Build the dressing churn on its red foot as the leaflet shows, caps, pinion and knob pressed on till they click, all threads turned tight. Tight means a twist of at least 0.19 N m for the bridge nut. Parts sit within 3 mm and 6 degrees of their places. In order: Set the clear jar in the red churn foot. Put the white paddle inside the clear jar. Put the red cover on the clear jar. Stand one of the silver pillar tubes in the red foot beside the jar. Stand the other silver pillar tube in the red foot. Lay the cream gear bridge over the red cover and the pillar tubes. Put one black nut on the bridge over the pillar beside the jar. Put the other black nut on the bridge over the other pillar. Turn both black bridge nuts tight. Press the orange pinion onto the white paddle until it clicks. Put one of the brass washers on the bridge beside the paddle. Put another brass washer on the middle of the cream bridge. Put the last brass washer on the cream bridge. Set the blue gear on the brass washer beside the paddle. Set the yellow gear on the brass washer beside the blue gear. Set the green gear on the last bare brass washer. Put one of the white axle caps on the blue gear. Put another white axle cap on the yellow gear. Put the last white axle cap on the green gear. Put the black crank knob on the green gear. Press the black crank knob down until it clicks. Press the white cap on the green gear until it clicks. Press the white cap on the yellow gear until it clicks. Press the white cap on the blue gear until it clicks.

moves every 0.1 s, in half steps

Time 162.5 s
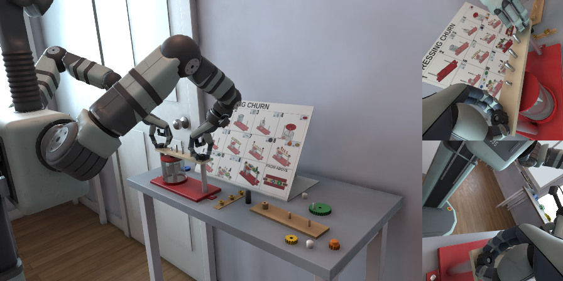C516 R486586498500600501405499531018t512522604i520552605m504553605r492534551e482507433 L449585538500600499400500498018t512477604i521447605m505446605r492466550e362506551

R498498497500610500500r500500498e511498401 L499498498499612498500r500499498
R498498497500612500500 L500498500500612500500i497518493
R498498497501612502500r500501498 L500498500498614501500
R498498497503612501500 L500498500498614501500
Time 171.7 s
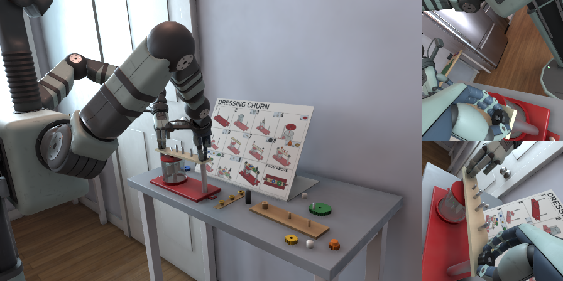C516 R486586499500600501517499599017t511524604i520553605m502554605r492535548e478500413 L449586538500600499484501599018t514477604i520446605m506446605r492465548e381512549

R498500497499606498500t506527489i497484494m502484493e469470573 L499500498503606501500t501473489i498515495m498514494
R498500497499596498500t502512497i499493498m501493498e469478588 L499500498503594501500t500488497i499507498m499506498
R495500496500578500500t499500500i500499500m499500500r500499501 L499500498501578502500t500501500i499500500m501500500r500501501
R495498496498526501500t498500500i500500499r500499501 L499500498503526501500i499500500r500501501
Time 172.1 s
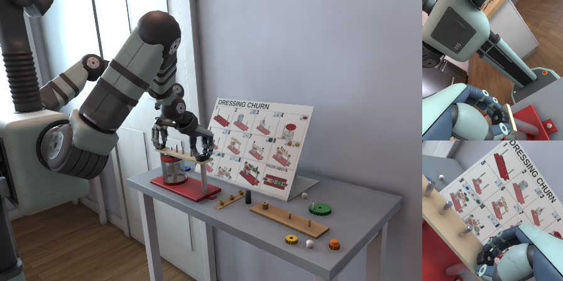C516 R486586499501600501576498565020t512523604i521555606m504555606r492535547e470494429 L449586538499600499551501586020t515478604i520445606m505445605r492465547e398513536

R495498496497466499500t499499500i499500500m499500500 L499498498503466501500t499501500i500500499m501499500
R497496495497426499500m499500499 L501496497503424501500t499501500i500500499m500499500
R498494497497406499500t500498500i499500500m499501499 L502494499503404501500t500502500i500499500m500498500
R497494499497396499500t500495500i499503499m499505499r500500502 L497494499502396499500t500505500i500495500m500494499r500500501
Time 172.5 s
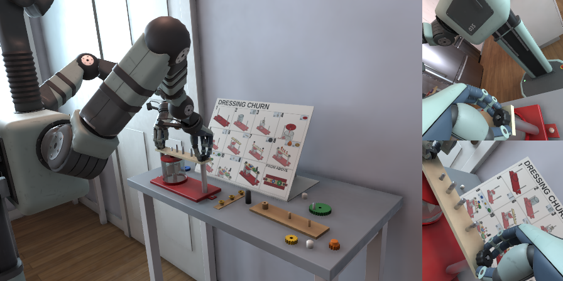C516 R486585498501600501542499591023t511522604i520558606m502557606r492535548e478500415 L449585538499600500509500600024t514480604i520443605m506443606r492465548e388512544

R496496501499388498500t501493500i499506498m501508499r500499504 L496494501502392499500t499506500i499493500m500493500r500501504e403502560
R496496501500386500500t501495500m502506499r500499505 L496496501500390500500t499504500m499495500r500501505
R499498498500386500500i500503500m503502500r500499505 L498498501500390500500t499501500i500498500r500501505
R500500500500386500500 L500498500502388499500
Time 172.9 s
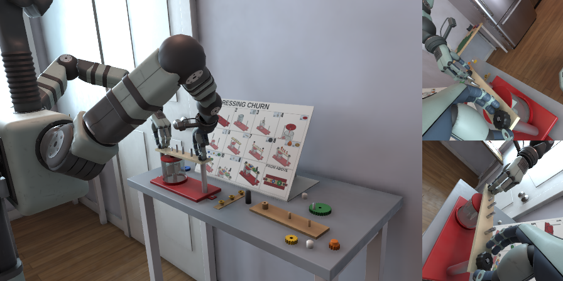C516 R485584498501600501461499592035t512516604i519564605m504564605r492533553e484508411 L449584538499600499433500574035t513485604i520437605m505437605r492466553e367512554

R500500500500388500500t501500500i501499500r500500502 L497498499502388499500r500500502
R499498498500390500500i500499500m500499500 L497498499502388499500
R498500497499388498500i500499500m500499500 L500498500502388499500
R498500497499388498500r500500501 L500498500502390499500r500500501e539460462
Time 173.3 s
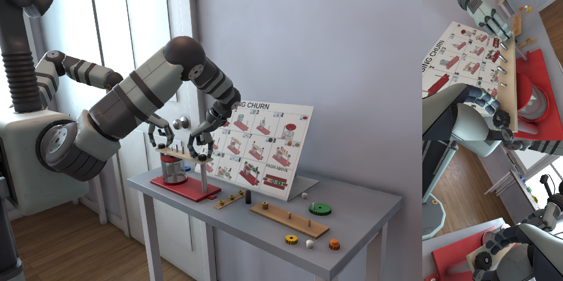C516 R486585498500600501406500533035t512516604i520563605m505563605r492533555e483508431 L449584538500600499400500500035t513484604i520437605m505437605r492467555e361507552

R498498497498392501500 L499498498502392499500
R496500498498394501500 L499500498502390499500
R498504497499392498500 L501502497502388499500
R499504498499398498500 L501502497501396497500
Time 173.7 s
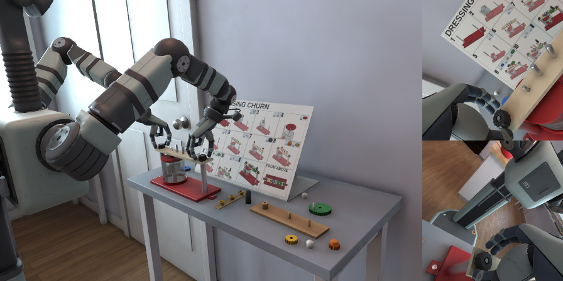C516 R486585498499600501412500453034t512516604i520563605m505563605r492533556e472508454 L449585538500600499431500427035t513484604i520437605m505437605r492467556e379497536

R497504499500414500500 L499504498501412497500
R496504501500440500500e467512544 L496504498502438499500
R497500499500472500500 L498502497502470499500
hold
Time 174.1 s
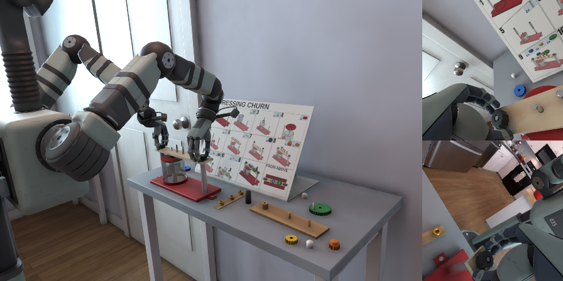C516 R486586498499600500442499419034t512516604i520563605m505563605r492533556e464509464 L449586538502600500471501404035t513484604i520437605m505437605r492467556e391498526

hold
L497500499
Lm500501500
R500498500499502498500 L497498499498502501500
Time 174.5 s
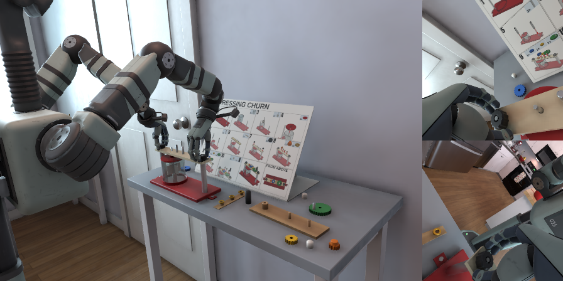C516 R486586498499600500441499419034t512516604i520563605m505563605r492533556e464509464 L449586538502600500471501404035t513484604i520437605m505437605r492467556e391498526

Rt500501500i500499500m500498500 Lt500498500i500502500m500502500
Rt500504500i500496500m500495500 L497498499t500495500i500505500m500505500
Ri500496500 Li500505500m500505500
Rt500504500i500496500m500495500 Lt500496500i500505500m500506500
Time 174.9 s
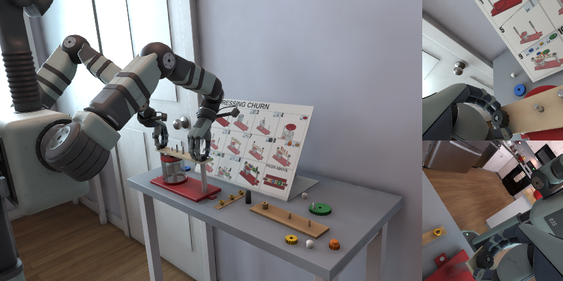C516 R486586499499600499441499419028t513518604i520560605m505559605r492533556e464509464 L449586538501600500471500404029t513482605i520441605m505440606r492467556e390498526

Rt500504500i500496500m500495500 Lt500501500i500501500m500506499
Ri500496500m500495500 Lm500507499
Rt500499500i500496500m500497500 Lm500507499
Ri500496500m500500499 Lm501507499
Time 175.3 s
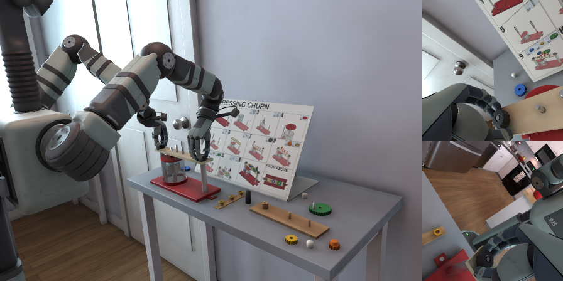C516 R486586499499600499441499419023t513519604i520555605m505555606r492533556e464509464 L448586538501600500471500404028t513483605i520442606m505443606r492467556e390498526

Rt501512497i499495498m500494497r500500499 Lm501507499
Rt502525492i499490496m500488495r500500498 Lm501508499
Rt503529489i498487495m499486494r500500497 Lm500509499
Rt502522493i499490497m499489496 L501500494498502501500m500509498
Rr500500498 Lm500510498
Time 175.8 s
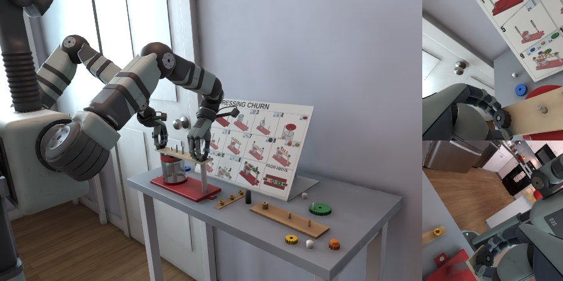C516 R486586499499600499441499419019t513522604i520555605m504554605r492533553e464509464 L448586539500600500471500404027t513484605i520442606m505445608r492467556e390498526

Ri498489497r500500498 Lm500511498
Rt502522492m500489495r500500498
Lm500512497
Rt502523492i498488496m500488495r500500498 L502500492t501486497i499507498m499512493r500500499
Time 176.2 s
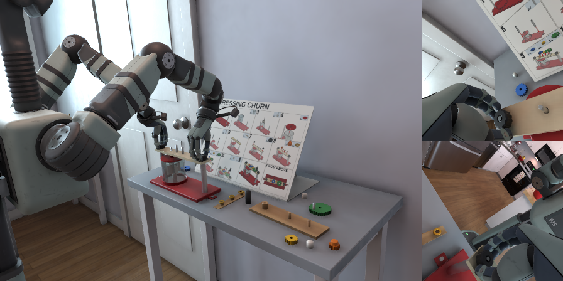C516 R486586499499600499441499419019t513522604i520555605m504554605r492533551e464509464 L448585539500600500471500404025t513483605i520442605m506448609r492467556e390498526

Rt502524492r500500498 Lt502474492i498513496m499518490r500500498
Rt502524491i499487496r500500498 Lt503466486i498517494m498522486r500500497
Rt502525491m501488495r500501498 Lt503468487
Rt502526490i498487495 Lm498522487r500500498
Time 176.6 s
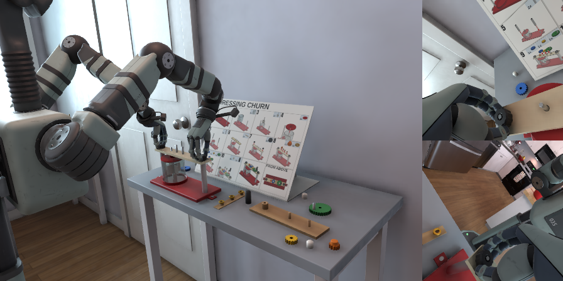C516 R486586499499600499441499419019t513522604i521554605m505553605r492534548e464509464 L447586539500600500471500404016t511477603i521447604m506451607r492467553e390498526

Rt502522492i498489496m501490496 Lt505470488r500500498
Li497514495m498519489r500500498
Rt501522493r500501499 Lt508472488i497515495m500516491r500500498
hold
Lr500500498
hold
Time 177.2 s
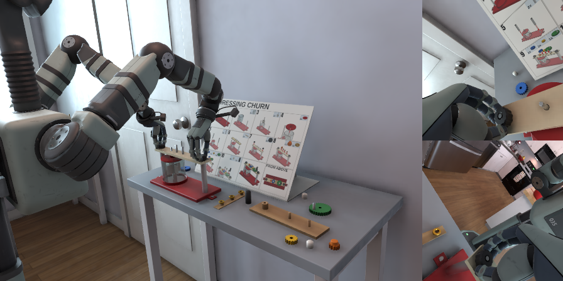C516 R485586499499600499441499419019t513522604i521554605m506554605r492535547e464509464 L447586539500600500470500404013t510476603i520446605m504454606r492466549e390498526

R504500495
R506500494 Lt509472488i497516494m500515492r500499499
R506500494t502523492r499501500
Rt503526490i498488496m499487494
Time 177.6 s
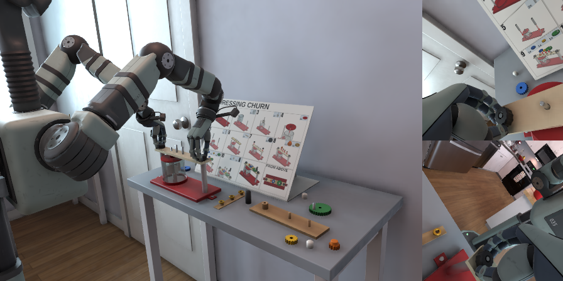C516 R486586499499600499441499419019t512522604i520554605m506554605r491536547e464509464 L447586539500600500470500404013t511476603i520447605m505455606r492466548e390498526

Rt504529488i497486495m499486493
Rt505531487i497485495m499485493 Lm499514492r500499499
R504500495500508500500 L511498491499508498500
R504500495500530500500 L511496491499530498500
R504500495500552500500i498485494 L511496491499552498500
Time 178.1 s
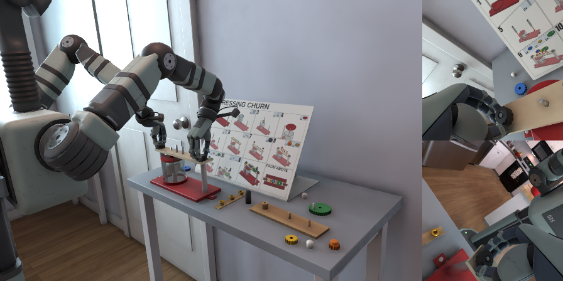C516 R486586499499600499434499425019t512523604i519554605m505554605r491536547e466510462 L447586539499600500462500408013t512476604i519446605m505455606r492465547e388497528

R503500493503558501500 L511496491498560497500
R503500493503558501500 L511496491497558499500t506471487i498517493m499509494r500499499
R503500493500558500500 L509496489497558499500m499507496
R503500493500558500500 L508496487499558498500t505471487i499518492m500503498
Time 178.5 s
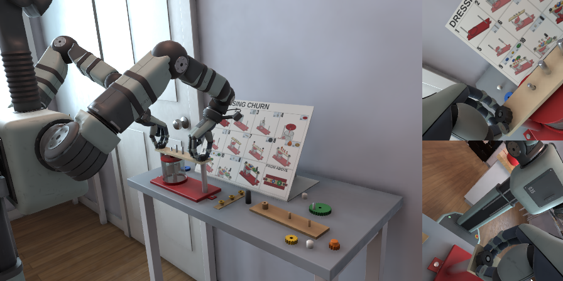C516 R486586499499600500409499459019t511523604i519554605m505554605r491536547e474509453 L447585539500600500427499431008t513475603i518444605m503463601r492464547e377497537

R503500493500558500500 L508496490499560498500i499521491m501497502
R503500493500556500500 L508496487497560499500
R503500493502558499500 L507496486497560499500
R503500493503558501500 L506496484497558499500
